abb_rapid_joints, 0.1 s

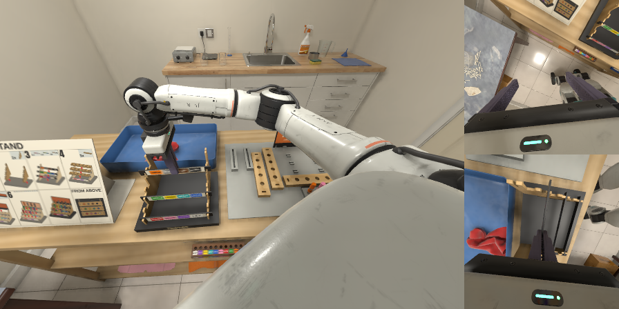R joints 81 21 -78 80 -100 98 -1, 522 -96 153, 0 0 -100, -85 53 0, 3. L joints 115 68 -87 110 -71 110 -133, 380 330 324, 0 0 -100, 0 -100 0, 128. Torso joints 391. Base. Head -37 45. Camera 135 -49 562, 56 -43 -71, -60 -80 0
T_ROB_R: MoveAbsJ [81.4,21.1,-77.6,79.8,-99.8,97.9,-0.7], vmax, fine, tool0;
T_ROB_R: g_MoveTo 3.1;
T_ROB_L: MoveAbsJ [114.8,67.5,-87.4,110.4,-71.3,110.1,-133.4], vmax, fine, tool0;
T_ROB_L: g_MoveTo 128.0;
Set_torso [390.5];
Set_base [0.0,0.0,0.0];
Set_head [-37.1,45.0];

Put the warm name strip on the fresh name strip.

T_ROB_R: MoveAbsJ [81.2,21.1,-77.7,79.8,-100.0,97.6,-0.7], vmax, fine, tool0;
T_ROB_R: g_MoveTo 0.0;
Set_base [-0.2,-0.1,0.0];
